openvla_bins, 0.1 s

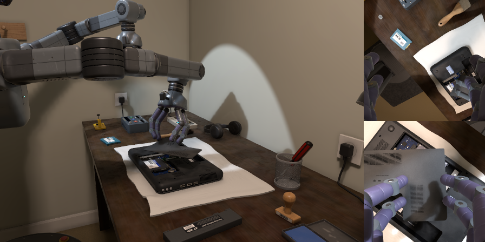R -59 61 1071, -18 97 -13, -89 -11 45, 54, tips 22 -36 175, 22 37 176, -22 44 177, -22 -44 177. L -233 -221 1267, 1 97 26, 98 5 -20, 151, tips 22 88 176, 22 -88 176, -22 -88 176, -22 88 176. Camera 1194, -1 -97 -25

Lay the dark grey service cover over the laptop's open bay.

126 130 129 128 142 131 91 128 128 128 128 128 128 128 128 128 128 128 128 128 128 128 128 128 128 255 128 128 128 128 128 128 128 128 128 128 128 128
